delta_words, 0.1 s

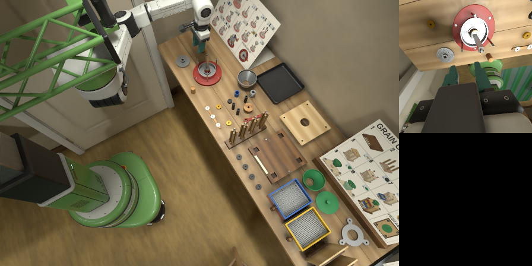R -48 1007 849, -13 99 -7, 49 0 -87, 40. Base. Camera 1203, -4 93 37, 100 4 0

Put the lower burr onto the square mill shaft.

R left 52 down 1 away 31 tipnear 6 tipleft 10 B500500500
